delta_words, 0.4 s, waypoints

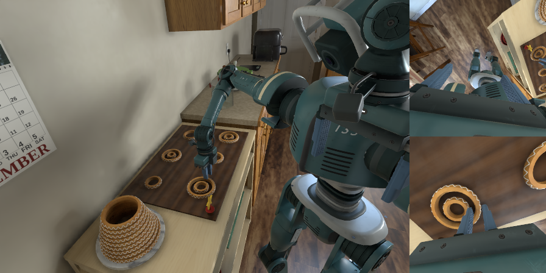R -37 668 758, 1 100 0, 53 0 85, 22. L 210 244 273, 0 100 0, -43 0 90, 110. Base. Camera 715, -4 53 85, 100 7 0

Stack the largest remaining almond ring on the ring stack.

R right 1 down 27 L right 0 B500500500
